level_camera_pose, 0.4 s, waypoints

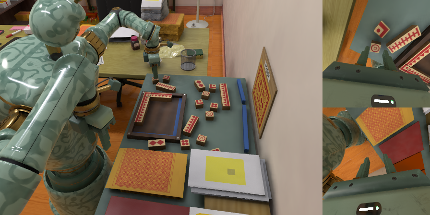R -189 470 393, 0 100 -1, 87 0 -49, 39. L -70 655 960, 1 100 0, 15 0 -99, 39. Base. Camera 1511, -4 68 74, 100 6 0
R453617348500600499587500451039 L483664490501600500515500401039 B500500500

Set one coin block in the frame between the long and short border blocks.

L482670491500600500516500401039
